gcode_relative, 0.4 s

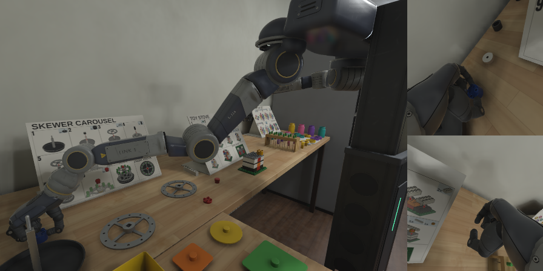R 638 -229 196, 0 0 -100, 100 0 0, 5, tips 18 32 107, 18 62 108, 7 44 74, -10 40 66, -21 39 60. L 283 800 5, 0 0 -100, -13 -99 0, 16, tips 17 -25 107, 17 -67 108, 6 -45 63, -10 -42 56, -22 -41 51. Base. Camera -285 678 373, 83 -52 -21, -53 -85 2

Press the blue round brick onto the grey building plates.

T1 G91 G1 X0.0 Y0.0 Z0.0 A0.0 B0.0 C0.0 S5.6
T2 G91 G1 X4.7 Y-33.1 Z23.5 A0.0 B0.0 C-4.0 S0.3
T2 M100 (index) 0.5 1.1 -0.4
